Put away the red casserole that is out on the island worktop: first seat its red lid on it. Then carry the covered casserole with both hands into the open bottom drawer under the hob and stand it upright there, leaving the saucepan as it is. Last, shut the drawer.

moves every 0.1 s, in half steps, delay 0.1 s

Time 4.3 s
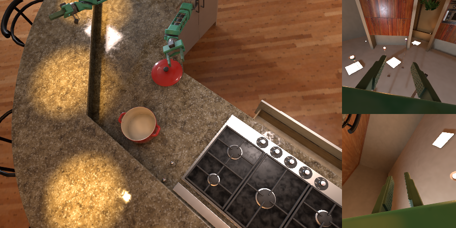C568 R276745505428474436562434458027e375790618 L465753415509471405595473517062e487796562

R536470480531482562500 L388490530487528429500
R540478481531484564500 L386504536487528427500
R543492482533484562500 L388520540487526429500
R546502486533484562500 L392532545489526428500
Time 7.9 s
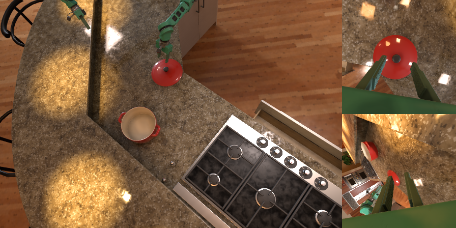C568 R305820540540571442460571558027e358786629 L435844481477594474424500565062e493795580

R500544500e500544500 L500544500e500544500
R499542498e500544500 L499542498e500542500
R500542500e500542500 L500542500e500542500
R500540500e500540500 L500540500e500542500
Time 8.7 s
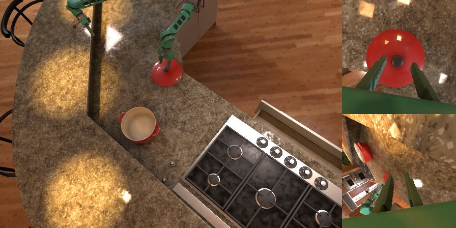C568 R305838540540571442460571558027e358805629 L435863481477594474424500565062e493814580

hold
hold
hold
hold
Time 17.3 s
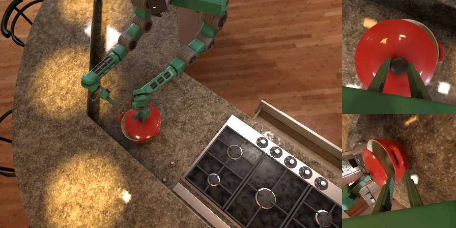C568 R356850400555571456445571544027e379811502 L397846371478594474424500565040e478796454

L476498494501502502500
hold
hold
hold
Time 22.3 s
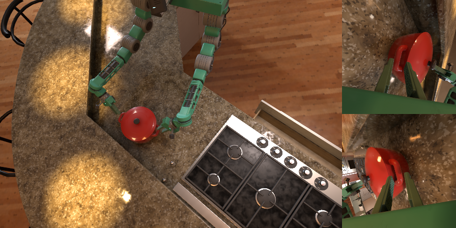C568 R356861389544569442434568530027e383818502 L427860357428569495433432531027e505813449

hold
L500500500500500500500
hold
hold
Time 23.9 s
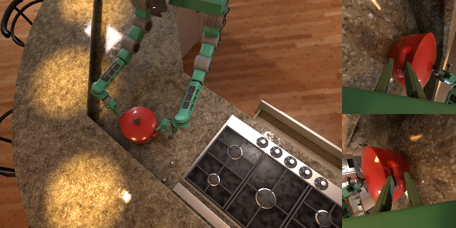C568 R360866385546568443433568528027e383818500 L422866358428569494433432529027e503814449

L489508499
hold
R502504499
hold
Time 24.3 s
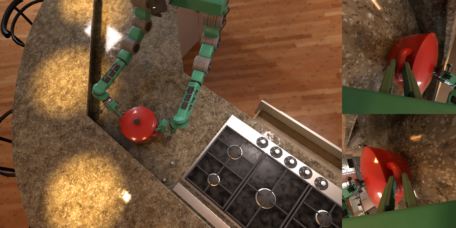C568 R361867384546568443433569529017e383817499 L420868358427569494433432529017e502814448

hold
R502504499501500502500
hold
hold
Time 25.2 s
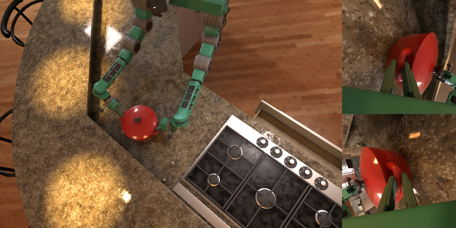C568 R363866387546570445434568531017e384818500 L422866361429570496432432527017e502814450

R517374526 L511382526
R534410559 L528416559
R545448577e544542573 L539452579
R552472586e548550578 L546474587
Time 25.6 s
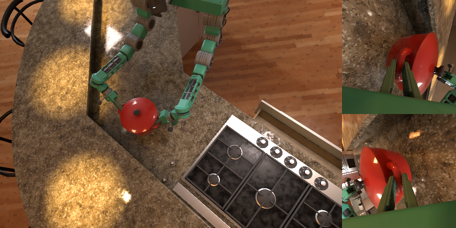C568 R367848394545570445433567531017e389819507 L426848368428570495432432528017e506814458

R551474584e551544582 L545476585
R548472580e553532581 L544476581
R550474580e553524583 L544478581
R552478586e556520587 L545480585e537516592
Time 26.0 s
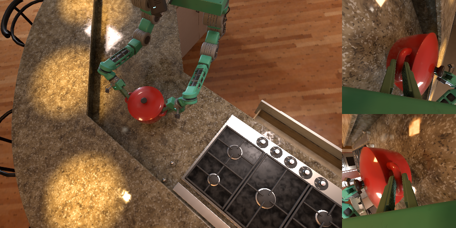C568 R378848414545570445433567531017e400829525 L437849388428570495432432528017e515820478

R552480586e558512588 L550474586e534520590
R552480586 L550472586e533516593
R550480586 L548476587
R550482586 L548482587
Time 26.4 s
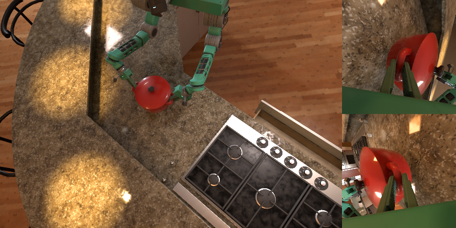C568 R389849434545570444434568531017e412832543 L449849408429570495432433528017e523824499

R550482586 L548482587499502502500
R550482586 L548482587
R547484585 L547484585
R544484581 L544486579
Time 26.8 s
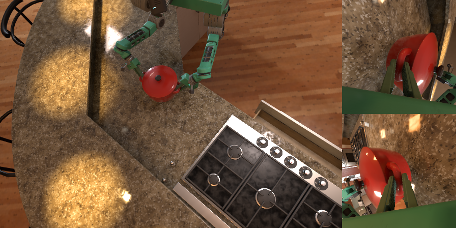C568 R401850454545570444433568531017e426830562 L460849428429570495432433529017e528823521

R540484572 L539486570
R530482552e533490531 L528484552e496522557
R519482532494498502500e518500514 L519482532e496518538
R507480511 L507480511
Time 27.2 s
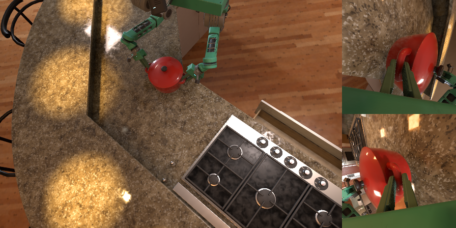C568 R410851471545570444433568531017e439826577 L469850444429570495432432528017e529827538

R502480499
hold
hold
L497486497
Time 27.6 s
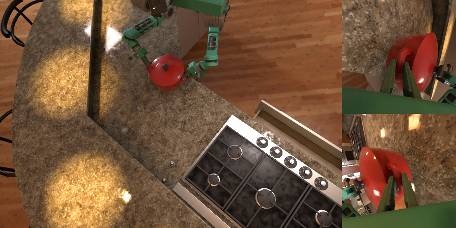C568 R411850473545570444433568531017e442827579 L470850446428570495432432529017e529828540

B499503500
B499507499
B498512498
B496517496
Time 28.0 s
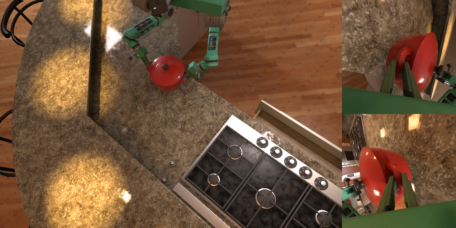C568 R412850473544570444433568531017e443827579 L471850446428569495432432529017e530828540

B495522496
B495527495
B494532494
B493537493
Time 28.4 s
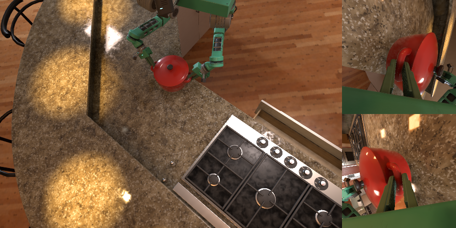C568 R421850471544570443434568532017e453827577 L480850444428570496433432530017e539828537

B492541493
B491544492
B490548491
B490551491
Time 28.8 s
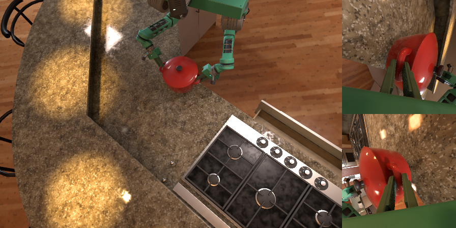C568 R437850468542570442434568533017e472827573 L495850439428570497433432532017e557828531

B489555490
B489558489
B488561489
B487564489
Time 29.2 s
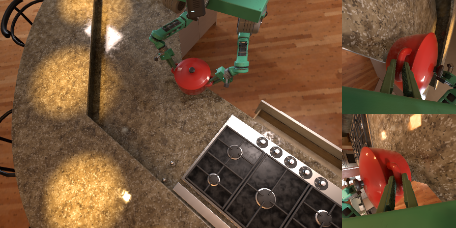C568 R459850464541570441435568535017e497827568 L516850433428570500434432534017e581828523

B487566488
R501486496 B487568487
R497486495496498501500 B487570487
B486571487
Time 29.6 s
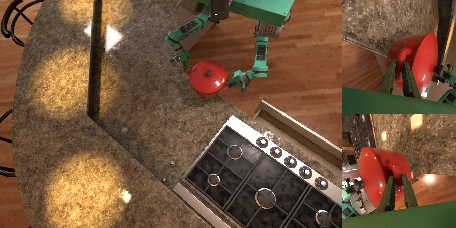C568 R486850457538569439437568538017e527827560 L542850425428570502436433536017e610828512

R503486495 B486571487
B486572487
B486574487
B486573487
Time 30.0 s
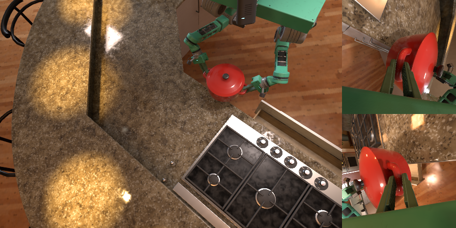C568 R514850449536569438438568540017e560827550 L569849415428570505437432539017e641828499

B486572487
B487570487
B487569487
B487568487
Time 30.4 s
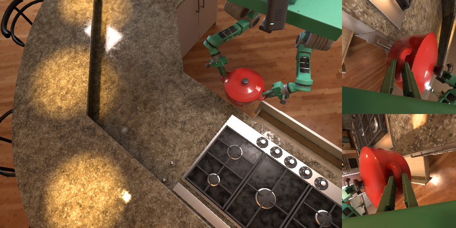C568 R543850440533569436440568543017e592827539 L596849403429570508439433541017e671828484

B487566488
B487565488
B488561489
B488559489
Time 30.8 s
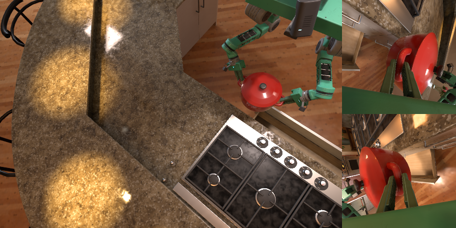C568 R569850430531569435442568545017e622827527 L621849391429570511440433544017e698828470

B489556490
R497486497 B490553491
B490550491
B491546491
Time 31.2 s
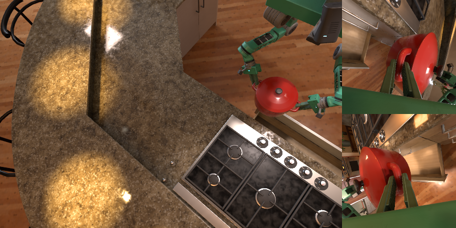C568 R591850421529569434443568547017e647827517 L641849381429570513442433545017e721828457

B492541492
B493537494
B493532494
B494527495
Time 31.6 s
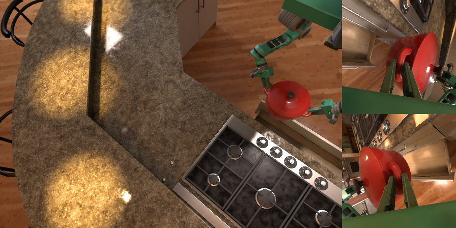C568 R606850414527569433444568548017e665827508 L656849372430570514443433547017e738828447

B495523496
B497518497
B498513497
B498508498
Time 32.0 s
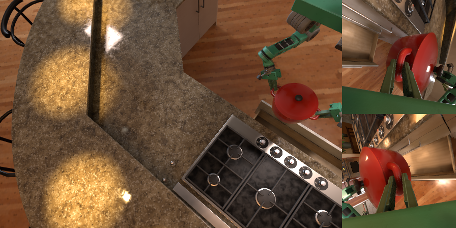C568 R616850410527569433445568549017e675827503 L665849367430570515443433548017e747828441

hold
hold
hold
hold
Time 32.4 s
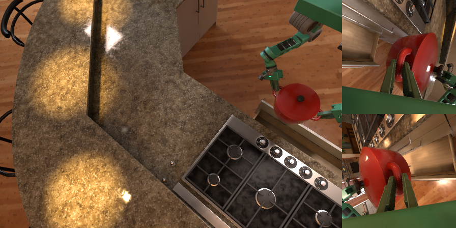C568 R617850409526569433445568549017e677827502 L666849367430570516444433548017e749828440

hold
hold
hold
hold
R499490496 L498492499
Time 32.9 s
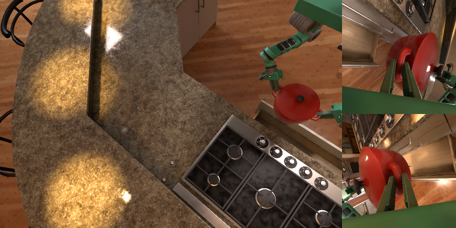C568 R617850409526569433445568549017e677827502 L666849367430570516444433548017e749828440

R499496496e499512496 L498498499e496508501
R499502496e499522496 L498506499e496518501
R497508497e499526496 L498514499e496524501
R497514497e499530498 L498518499e496528501
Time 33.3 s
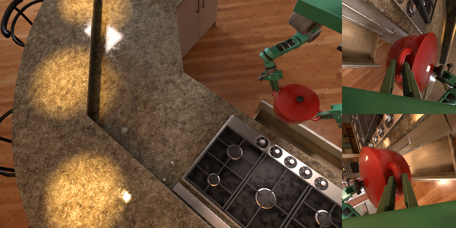C568 R617852409526569433445568549017e677829502 L666851367430570516444433548017e749830440

R499522496e501536498 L499526498e496536501
R499528498e501540498 L499532498501500502500e496542501
R499534498e501544498 L498536499e498544501
R497538497e501546498 L498542499e499544502
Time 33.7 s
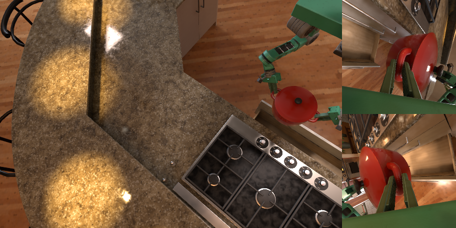C568 R617860409526569433445568549017e677837502 L666859367430569516444432548017e749838440

R499542496e501546498 L498544499e499546502
R499536496e499544498 L499540498e499546502
R499534496e501544498 L499536498e498544501
R499530496e499544498 L498534499e498542501
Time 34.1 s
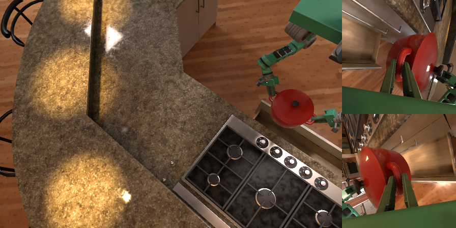C568 R617871409526569433445568549017e677847502 L666871367430569516444432548017e749848440

R497530497e501544498 L498534499e498544499
R497528497e499542498 L498532499e498544499
R499530496e501544498 L497532497e498542499
R499532498e501544498 L499534498e498542501
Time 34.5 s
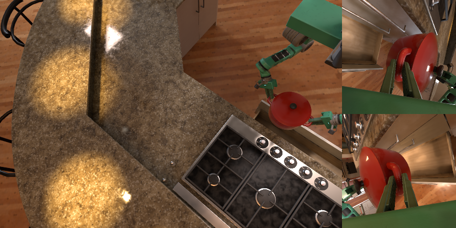C568 R617881409526569433445568549017e677856502 L666880367430569516444432548017e749857440

R499534498e501544498 L499536498e498544501
R499532496e499544498 L498534499e498544501
R497530497e499542498 L498532499e498542499
R497528497e501542496 L498532499e498542501
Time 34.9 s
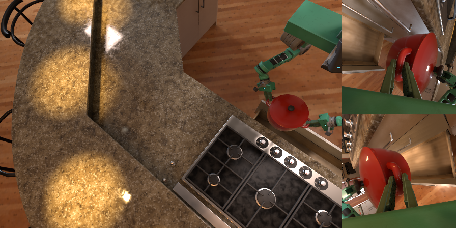C568 R617890409526569433445568549017e677866503 L666890367430569516444432548017e749867440

R499528496e501542498 L498530499e498542499
R499530498e501542498 L499532498e498542499
R499530496e501542498 L498532499e498542499
R499532496e501542498 L498536499e498542501
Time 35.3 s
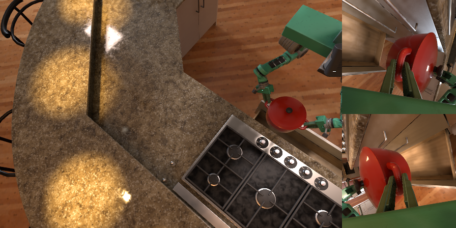C568 R617899409526569433445568549017e677875502 L666899367430569516444432548017e749876440

R499530496e499542498 L498534499e498542501
R499528496e501542498 L498530499e498542499
R499530496e501542498 L498532499e498542499
R499534496e501542498 L497536497e498542501
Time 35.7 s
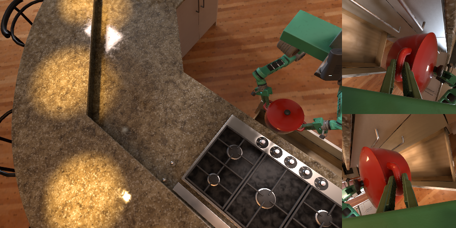C568 R617908409526570433445568549017e677885502 L666908367430569516444432548017e749885440

R499532496e501542498 L498534499e498542501
R499528498e499542496 L498530499e498542501
R497528497e501542496 L498530499e498540501
R497530497e501542498 L498534499e498540501
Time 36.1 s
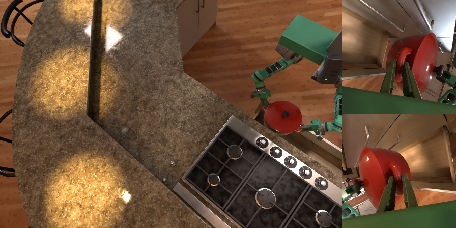C568 R617918409526569433445568549017e677894502 L666917367430569516444432548017e749895440

R499530496e501540498 L499532498e498540501
R499530496e501540498 L499532498e498540501
R499528496e501540498 L498530499e498540499
R497528497e501540498 L498532499e498540499
